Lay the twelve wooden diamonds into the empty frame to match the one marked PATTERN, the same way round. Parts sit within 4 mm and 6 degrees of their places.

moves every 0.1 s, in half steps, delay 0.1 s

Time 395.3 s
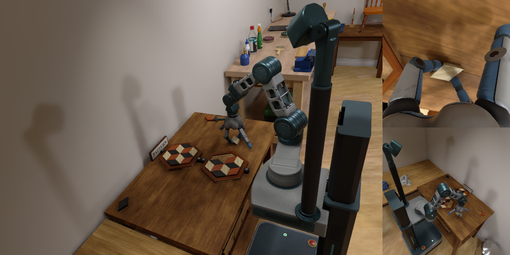C533 R523736565500600500584500555040t500472658i624500638m500530658r376500638e560621527

R500500500500502500500i497500503r503500503
Rt500504499i496500504m500493498r504500504
R500500500500500500500m500494499
R500496500
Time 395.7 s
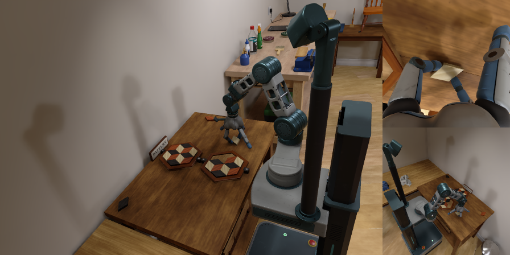C533 R523736565500600500584500554039t500472658i620500641m500530658r380500642e560621527

R500492500i498500502r502500502
R499484494
R494472485
R484466468498500502500
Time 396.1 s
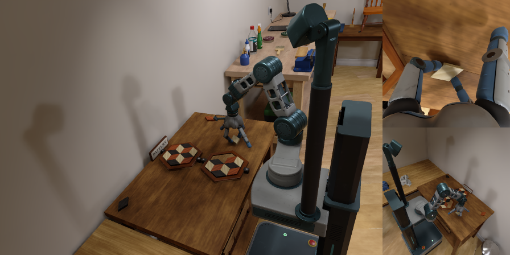C533 R523733564500600500584500554039t500472658i619500643m500530658r381500643e561621526

R473466446498502504500
R463470429497502506500
R454476414495502505500
R451486407495500505500
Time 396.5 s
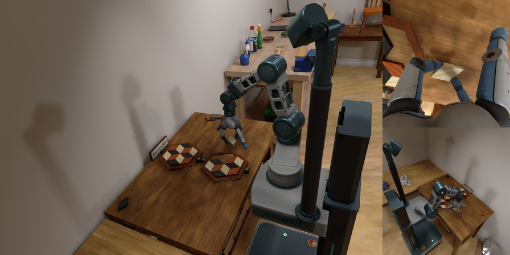C533 R515726549496600499585504553039t500472658i618500643m500530658r382500643e564617517

R451494405495500505500
R456502414495502505500
R463510429495502505500
R473514446
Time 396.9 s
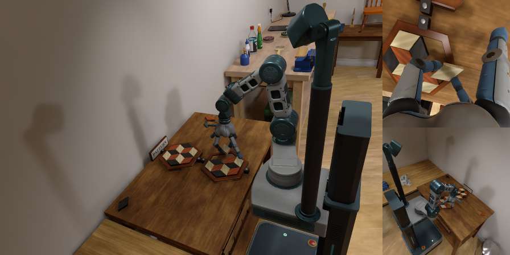C533 R505726531492600496585508552039t500472658i618500643m500530658r382500643e562616512

R482512465
R492508481498500502500e494506501
R497504494e502508502
hold
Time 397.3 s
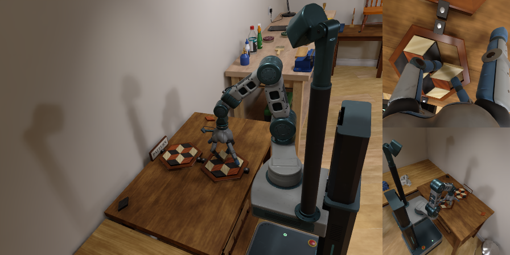C533 R503728526492600495585510552039t500472658i618500643m500530658r382500643e560616512

hold
hold
hold
R496500498
R494504497500498500500
